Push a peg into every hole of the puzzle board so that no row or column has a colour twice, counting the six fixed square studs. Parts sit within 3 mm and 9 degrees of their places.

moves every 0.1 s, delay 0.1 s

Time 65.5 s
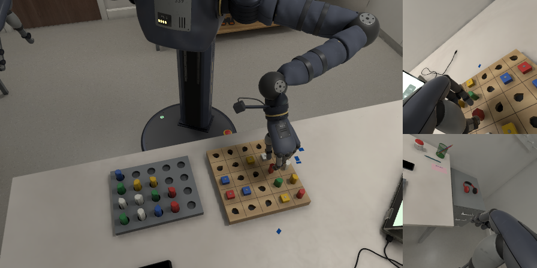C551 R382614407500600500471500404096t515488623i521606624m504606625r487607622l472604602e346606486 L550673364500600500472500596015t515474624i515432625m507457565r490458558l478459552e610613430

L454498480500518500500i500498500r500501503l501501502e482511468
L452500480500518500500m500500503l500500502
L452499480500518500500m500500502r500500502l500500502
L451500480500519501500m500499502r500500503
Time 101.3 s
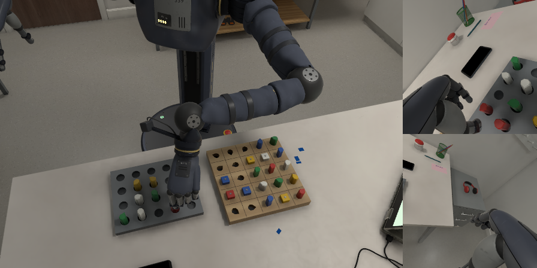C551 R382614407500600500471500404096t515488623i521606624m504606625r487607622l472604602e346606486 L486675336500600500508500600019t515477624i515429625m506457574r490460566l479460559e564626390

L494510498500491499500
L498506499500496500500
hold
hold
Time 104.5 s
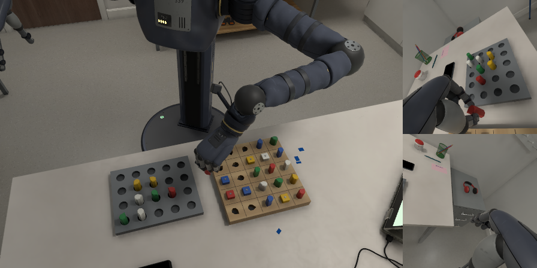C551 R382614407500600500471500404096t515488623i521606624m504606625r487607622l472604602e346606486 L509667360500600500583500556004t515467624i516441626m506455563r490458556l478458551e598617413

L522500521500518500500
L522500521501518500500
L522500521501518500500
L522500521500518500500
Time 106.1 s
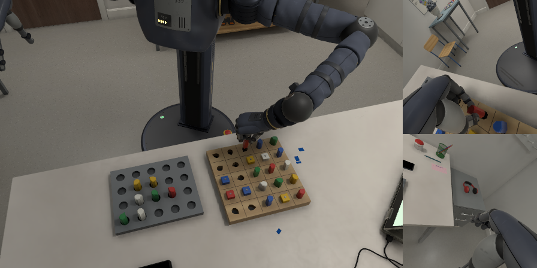C551 R382614407500600500471500404096t515488623i521606624m504606625r487607622l472604602e346606486 L537676386500600500591500458004t515467624i516441626m506455563r490458556l478458551e609614429

hold
hold
L501502499499499501500
L501504499499498502500
L501505500
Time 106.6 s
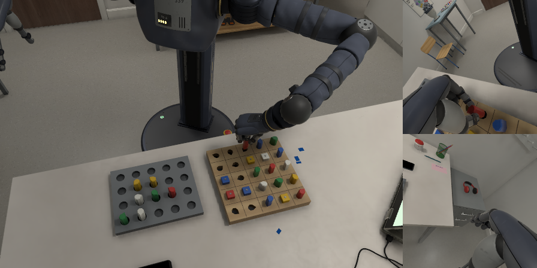C551 R382614407500600500471500404096t515488623i521606624m504606625r487607622l472604602e346606486 L537676386500600500591500458004t515467624i516441626m506455563r490458556l478458551e609614429

L501504500
L500504500
L500505500
hold
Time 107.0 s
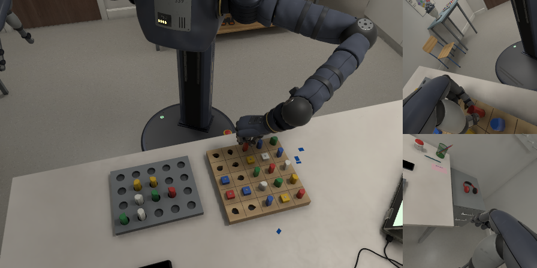C551 R382614407500600500471500404096t515488623i521606624m504606625r487607622l472604602e346606486 L537678386498600500591501459004t515467624i516441626m506455563r490458556l478458551e610614430

hold
hold
L500503500
L500505500
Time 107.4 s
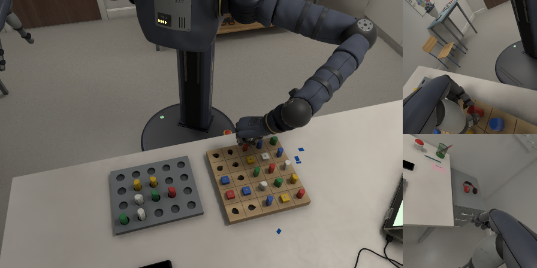C551 R382614407500600500471500404096t515488623i521606624m504606625r487607622l472604602e346606486 L537679386498600500591501459004t515467624i516441626m506455563r490458556l478458551e610614429

L500506500t502485495r500499499
L500505500
L500503500
hold
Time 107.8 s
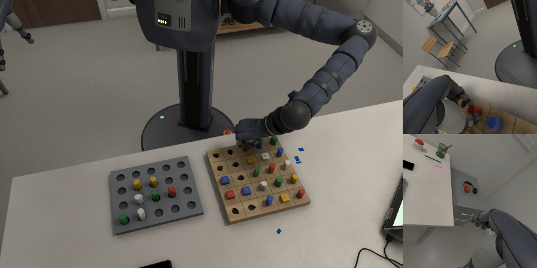C551 R382614407500600500471500404096t515488623i521606624m504606625r487607622l472604602e346606486 L537681386498600500591501459003t515466624i516441626m506455563r490457556l478458551e609615429

hold
Lt501493498i501507498
L500499500t500501500i500501500
Lt500502500i500499500
L500496500500499500500t500502500i500497500
L499487499500498499500t500503500i499496500
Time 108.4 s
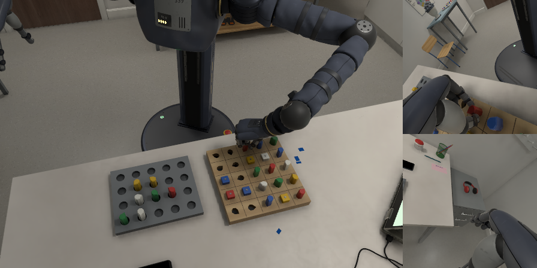C551 R382614407500600500471500404096t515488623i521606624m504606625r487607622l472604602e346606486 L537681386498600500591501460007t515469625i515439626m506455563r490457556l478458551e609615429

L495478497500496499500t500507500i499492500m500500502r500501502l500501501
L483478490501493499500t500508500i499491500m500502506r500502506l501503503e495498489
L471483482501491499500m500501504r500501504l501502505
L461491475500490500500i500497500m500501507r500501503
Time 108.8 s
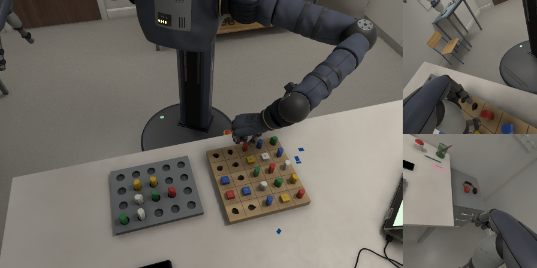C551 R382614407500600500471500404096t515488623i521606624m504606625r487607622l472604602e346606486 L532673383500600500594500467017t515476625i515430626m506456567r490459559l479461553e609614428

L456498473500490500500r500501505l500500502
L454500472500490500500m500500505l500500502
L454499472499490500500i500501499r500500504
L455499472499490501500m500500502l500500502
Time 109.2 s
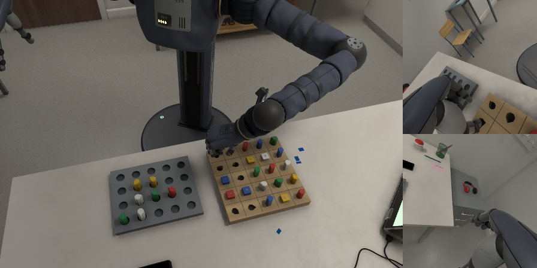C551 R382614407500600500471500404096t515488623i521606624m504606625r487607622l472604602e346606486 L511671369500600501599500483020t515477624i515429626m506457573r490460565l478461557e596619410

L455500472499489501500e468504471
L455500471499489500500l500500502
L454500471499490500500
L454501472499490500500l501500501
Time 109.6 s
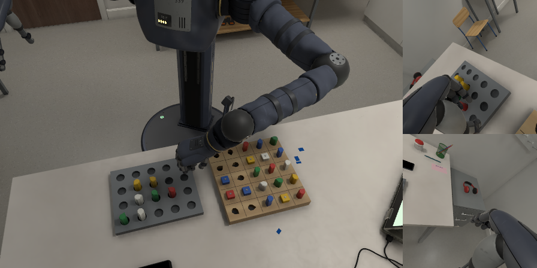C551 R382614407500600500471500404096t515488623i521606624m504606625r487607622l472604602e346606486 L491671357500600501600500499019t515478624i515429625m507457574r490460566l478461559e580621397

L456502472499489500500
L460505475499489500500
L466509479499490501500e469500487
L477512485499493501500e478502492
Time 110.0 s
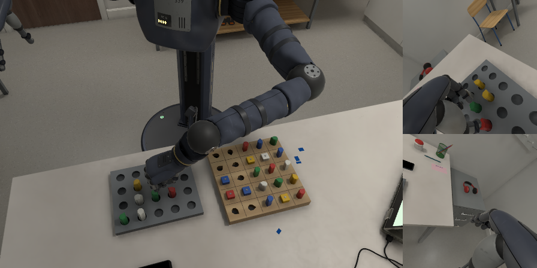C551 R382614407500600500471500404096t515488623i521606624m504606625r487607622l472604602e346606486 L473674346500600501599500515019t515478624i515429625m507457574r490460566l479461559e564622389

L488514491499495500500
L496511497
hold
L501500500
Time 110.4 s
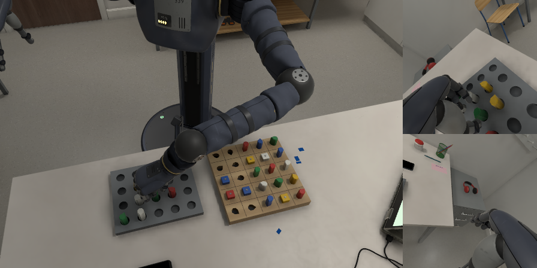C551 R382614407500600500471500404096t515488623i521606624m504606625r487607622l472604602e346606486 L470677344500600500598500519019t515478624i515429625m507457574r490460566l479461559e560624388

hold
L500501500t500495500i500503500
L500506500i500504500
L500511500t500495500
L500512500t500495500i500504500
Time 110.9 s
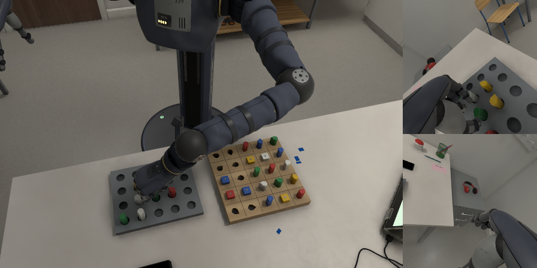C551 R382614407500600500471500404096t515488623i521606624m504606625r487607622l472604602e346606486 L470679344500600500598500519014t515473624i515432625m507457574r490460566l479461559e560625389

L500509500t500495500i500504500
L500505500t500496500i500504500
Lt500495500i500504500
Lt500495500i500504500
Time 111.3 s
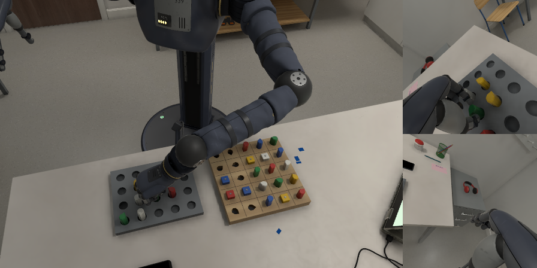C551 R382614407500600500471500404096t515488623i521606624m504606625r487607622l472604602e346606486 L470682344500600500598500519006t515468625i515436625m507457574r490460566l479461559e560626389

Lt500498500i501505500
Lt501496498i501505498
L500498500500499500500t501490497i501509497m500500497r500500497l500500498
L500488500500497500500t502485495i502512496
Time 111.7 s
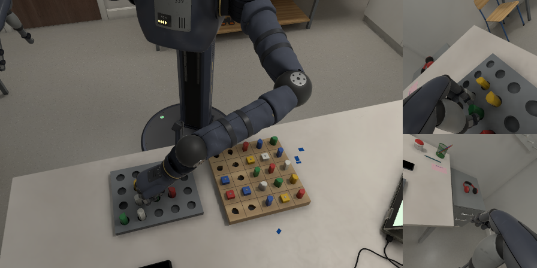C551 R382614407500600500471500404096t515488623i521606624m504606625r487607622l472604602e346606486 L470682344500600500598500519004t515467625i516439625m507457574r490460566l479461559e560626389

L502477500500495500500i502512496m500500497r500500497l501500497
L510470499500492500500t501486495i502513496m500500497r500500497
L520469498500489500500m500500497r500500497l501499498
L534476496500488500500m500500497r500500497l500500498e531482510
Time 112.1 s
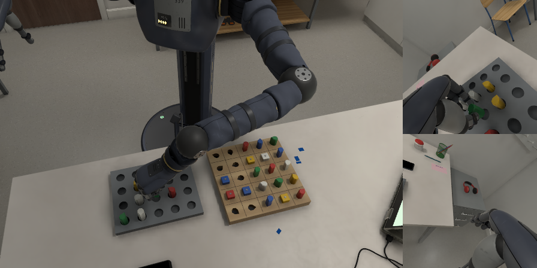C551 R382614407500600500471500404096t515488623i521606624m504606625r487607622l472604602e346606486 L473672343500600500596500529003t515465624i516438625m507456570r490460562l479461556e566621390

L546487495500488500500
L551495494500488500500m500500497r500499497l500500498
L551498494501488500500
L551500494501488500500m500500497r500499498l500499498
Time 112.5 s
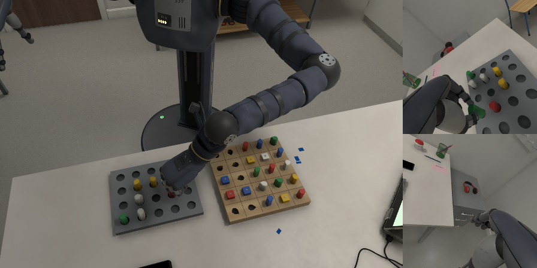C551 R382614407500600500471500404096t515488623i521606624m504606625r487607622l472604602e346606486 L492667341500600499589501546003t515465624i515438625m507456566r490459559l479460554e581617398

L551501494500488500500
L551500495500488500500m500499498r500499498
L551500494500487500500l500499499e526493523
L551501494500487499500
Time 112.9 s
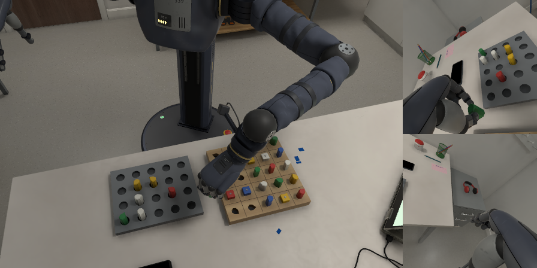C551 R382614407500600500471500404096t515488623i521606624m504606625r487607622l472604602e346606486 L515667339499600500579501562003t515465624i515438625m507456563r490458557l478460552e594615408

L549503494500488499500r499499499l500499499
L541510496501488500500
L531517497501488500500
L517519498500491500500
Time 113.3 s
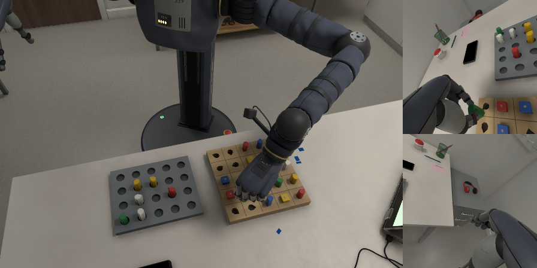C551 R382614407500600500471500404096t515488623i521606624m504606625r487607622l472604602e346606486 L534670337499600500566500575003t515465624i515438625m507455563r490458556l478458551e601615416

L506517499500494500500
L500510500500497499500
hold
hold
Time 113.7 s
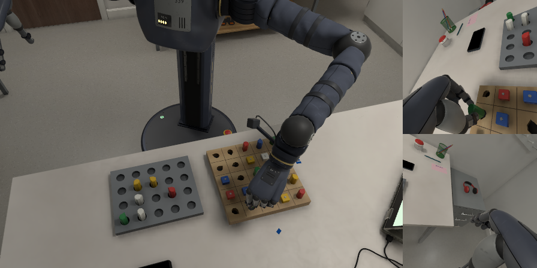C551 R382614407500600500471500404096t515488623i521606624m504606625r487607622l472604602e346606486 L537676336500600500560500580003t515465624i515438625m507455563r490458556l478458551e601616416

hold
L502501501496500503500
L503503502493499505500
L503504503495499504500
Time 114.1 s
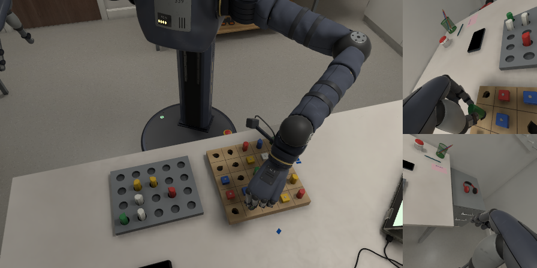C551 R382614407500600500471500404096t515488623i521606624m504606625r487607622l472604602e346606486 L538676336497600496559504580003t515465624i515438625m507455563r490458556l478458551e603616419

L501505501
L500505500
L499505499
L500503500
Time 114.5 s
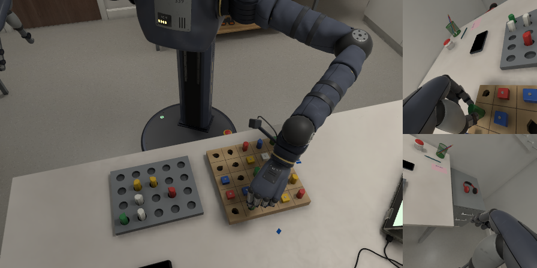C551 R382614407500600500471500404096t515488623i521606624m504606625r487607622l472604602e346606486 L538678337495600493559508580003t515465624i515438625m507455563r490458556l478458551e604616420

hold
L500500501499500500500
L500500500
hold
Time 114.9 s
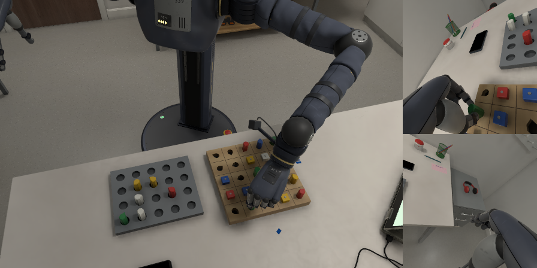C551 R382614407500600500471500404096t515488623i521606624m504606625r487607622l472604602e346606486 L538679337495600493559509580003t515465624i515438625m507455563r490458556l478458551e604616420

L500500500
L500503500
L500505500
L500506500
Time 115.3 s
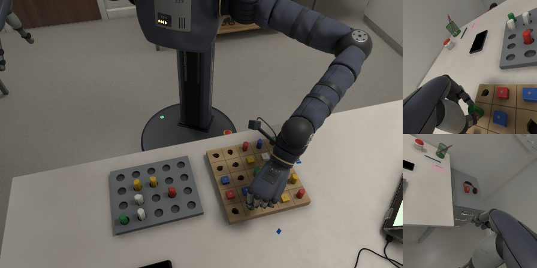C551 R382614407500600500471500404096t515488623i521606624m504606625r487607622l472604602e346606486 L538680337495600493559509580003t515465624i515438625m507455563r490458556l478458551e604616420

L500505500
L500503500
hold
hold
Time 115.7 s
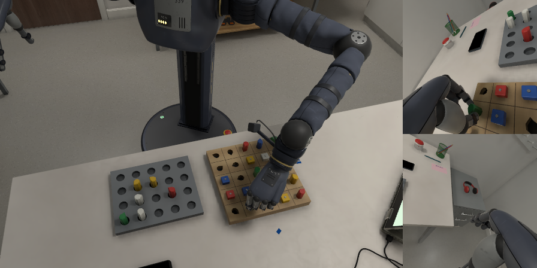C551 R382614407500600500471500404096t515488623i521606624m504606625r487607622l472604602e346606486 L538682337495600493559509580003t515465624i515438625m507455563r490458556l478458551e603617419

Lt501494498i501507498
L500499501t501500500i500501500
L500498501t500501500i500498500
L500496500501500499500t500502500i500497500
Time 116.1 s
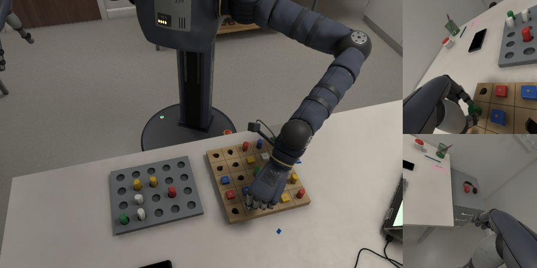C551 R382614407500600500471500404096t515488623i521606624m504606625r487607622l472604602e346606486 L538681337495600493559509580005t515467624i515437626m507455563r490458556l478458551e604617420

L499488499504502497500t500503500i500496500
L495479499507504495500t500509500i500493500m500500502r500501502l500501501
L483478502505507497500i500495500m500501505r500502506l501503503
L470482505502510499500t500507500i500497500m500500506r500501505l501502505e489494485
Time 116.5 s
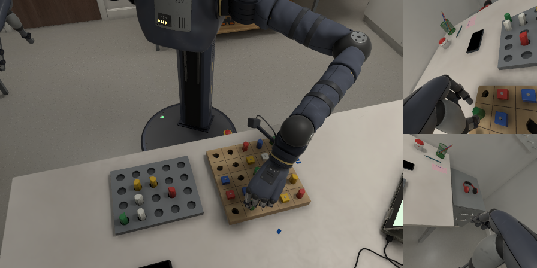C551 R382614407500600500471500404096t515488623i521606624m504606625r487607622l472604602e346606486 L535674337499600500564501577016t515474624i515430625m507456565r490459558l478460552e601616416

L460490508501512499500m499500506l501501503e486499483
L454495509500512500500m499500506r500500502l500500502e483503481
L451500511500511500500m500500502r500500502l500500502e481503480
L451499510500511500500m500500502
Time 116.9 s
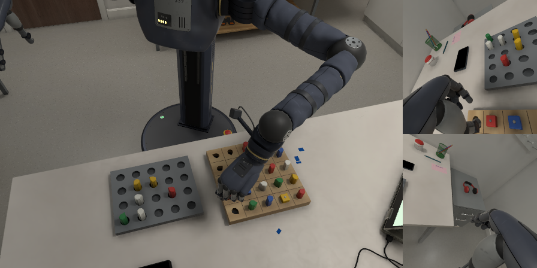C551 R382614407500600500471500404096t515488623i521606624m504606625r487607622l472604602e346606486 L516671341500600500576500565019t515477624i515429625m506456572r490459562l478461556e594616408

L451500510500511500500m500500502r500500502l501500502
L451500509500511501500m500500502r500500502l501500502
L452500509500512500500r500500502
L452500510500512500500r500500502l500500502
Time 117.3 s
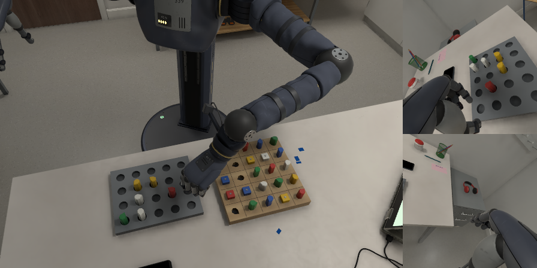C551 R382614407500600500471500404096t515488623i521606624m504606625r487607622l472604602e346606486 L494671345500600500586499550019t515477624i515429625m506456574r490459565l479461558e582618398

L451499510500511501500l500500501e468502481
L451500510500511501500r500501501e466501482
L451500510500511500500
L453502510500511500500
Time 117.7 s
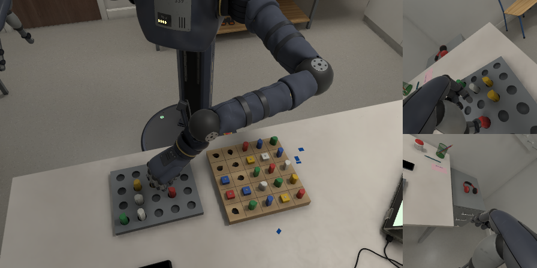C551 R382614407500600500471500404096t515488623i521606624m504606625r487607622l472604602e346606486 L473672349500600501594499535019t515477624i515429625m506456574r490460566l478461559e567619390

L458505508500511500500
L466509507500511501500
L477512505499508501500
L488513503499505500500
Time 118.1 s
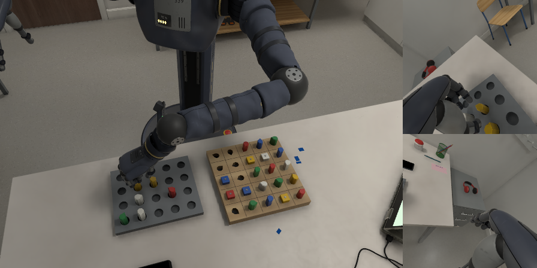C551 R382614407500600500471500404096t515488623i521606624m504606625r487607622l472604602e346606486 L457675352500600500598500520019t515477624i515429625m506456574r490460566l479461559e554623387

L496509501500503500500
L499503500
hold
hold
L501505500t500496500i500504500
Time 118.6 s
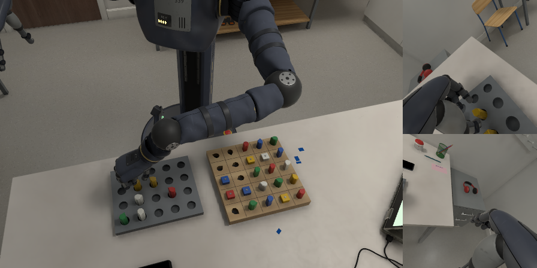C551 R382614407500600500471500404096t515488623i521606624m504606625r487607622l472604602e346606486 L456677352500600500598500517019t515477624i515429625m506456574r490460566l479461559e552624387

L501510500499499501500i500505500
L501512500t500496500i500505500
L500510500t500496500i500505500
Li500505500e498499499
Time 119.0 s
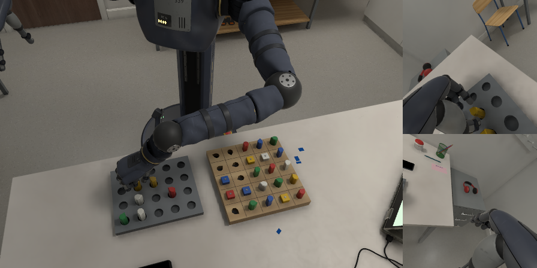C551 R382614407500600500471500404096t515488623i521606624m504606625r487607622l472604602e346606486 L456681352499600500598501518013t515473624i515434626m506456574r490460566l479461559e553627387

L500501500t500497500i500505500
Lt500496500i500506500
Li501506500
Lt500501500i500502499
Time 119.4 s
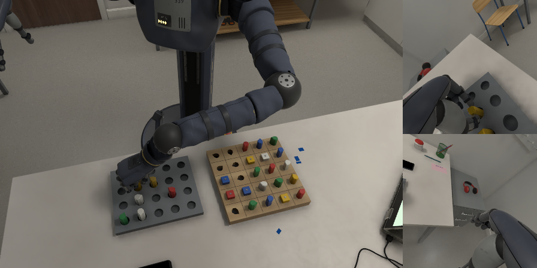C551 R382614407500600500471500404096t515488623i521606624m504606625r487607622l472604602e346606486 L456682352499600500598501518007t515470624i515439626m506456574r490460566l479461559e553626387

L500499500t500495498i501506497m500500499r500500499l500500499
L500490500500502500500t501489497i502511496m500500497r500500497l501500497
L502478500500504500500t501484496i502513496
L509470501500506500500t502486496m500500497r500500497l501499497
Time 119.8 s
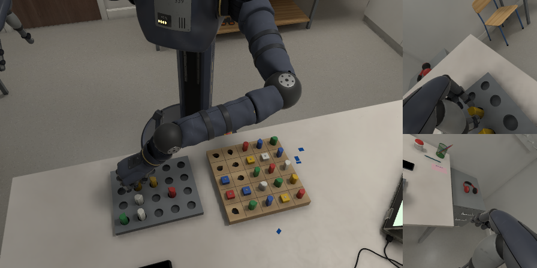C551 R382614407500600500471500404096t515488623i521606624m504606625r487607622l472604602e346606486 L456679352499600500599501516005t515469624i516442625m506456572r490460564l479461558e553624387

L518469502500507500500t502486496i502513495m500500497r500500497l501499497
L531476503500508500500m500500497
L543486504500509499500m500500497r500500497l500500498e534494510
L549494505500509500500e537496513
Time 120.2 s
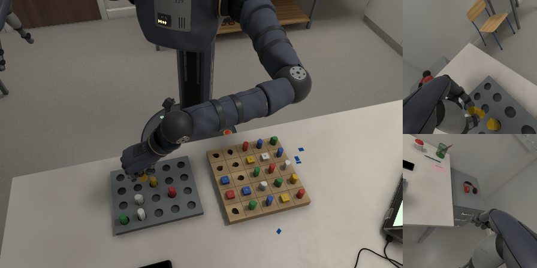C551 R382614407500600500471500404096t515488623i521606624m504606625r487607622l472604602e346606486 L464668353499600499600501507005t515469624i516442625m507456569r490460561l479460555e560621388

L550499505501509500500m500500497r500499497l500500498e536498515
L550501505501509500500
L550501505501509500500
L550501505501509499500m500500497r500499498l500499499
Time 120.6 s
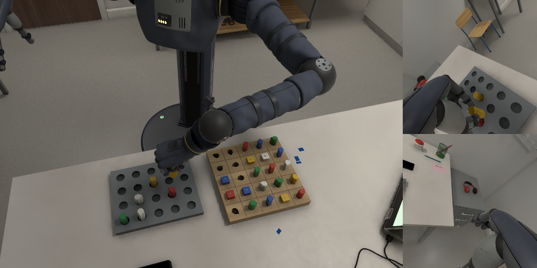C551 R382614407500600500471500404096t515488623i521606624m504606625r487607622l472604602e346606486 L488667355499600499600501492005t515469624i516442625m507456566r490459558l479460552e579620397

L550500505500509499500
L550500505500508500500
L550501504501508500500m500499499r500499499l500499499e524494519
L549502504501509499500
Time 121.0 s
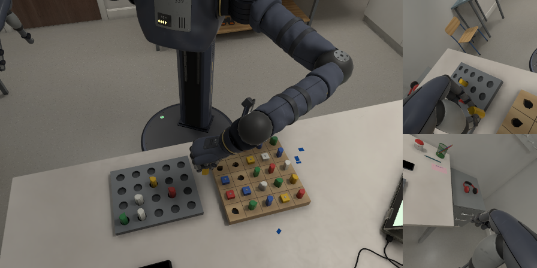C551 R382614407500600500471500404096t515488623i521606624m504606625r487607622l472604602e346606486 L508667358499600499598501481005t515469624i516442625m507456563r490459557l478459551e589620403

L547504504500509499500
L539511504500509500500
L528516503501508500500
L515518501501506499500
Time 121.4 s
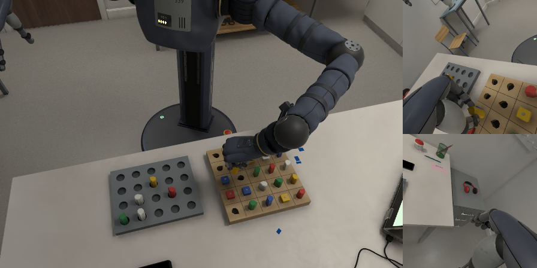C551 R382614407500600500471500404096t515488623i521606624m504606625r487607622l472604602e346606486 L529670360499600499594501466005t515469624i516442625m507455563r490458556l478458551e597619412

L505517500500504499500
L500510500
L500503500500501500500
hold
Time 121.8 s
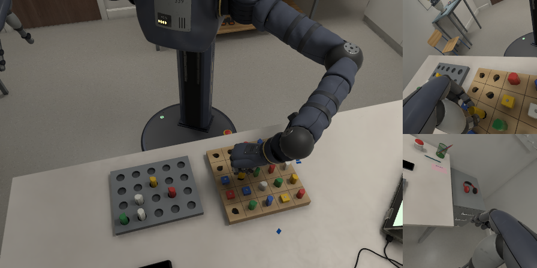C551 R382614407500600500471500404096t515488623i521606624m504606625r487607622l472604602e346606486 L532676360500600500592500461005t515469624i516442625m507455563r490458556l478458551e597620411

hold
L499501500500498499500
L498502500499497499500
L499503501
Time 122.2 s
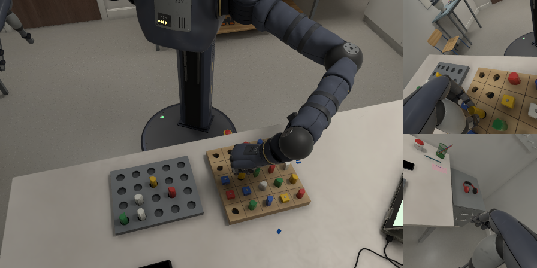C551 R382614407500600500471500404096t515488623i521606624m504606625r487607622l472604602e346606486 L531677360500600499593499463005t515469624i516442625m507455563r490458556l478458551e597620411

L500504501
L500505500
L500504499
L500502500
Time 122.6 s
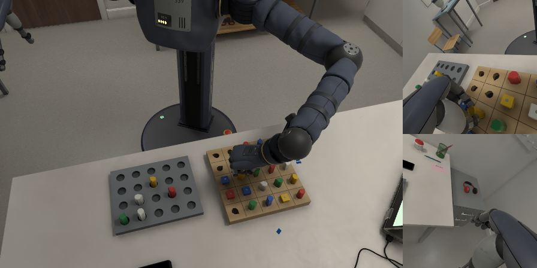C551 R382614407500600500471500404096t515488623i521606624m504606625r487607622l472604602e346606486 L531678360500600499593499463005t515469624i516442625m507455563r490458556l478458551e597621412

L500501500
hold
hold
L500503500
L500506500
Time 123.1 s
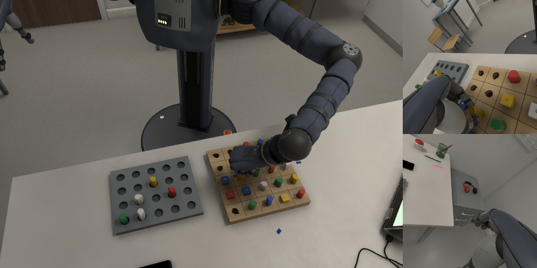C551 R382614407500600500471500404096t515488623i521606624m504606625r487607622l472604602e346606486 L531679360500600499593499463005t515469624i516442625m507455563r490458556l478458551e596621411

L500506501
L500505501
L500503500
hold
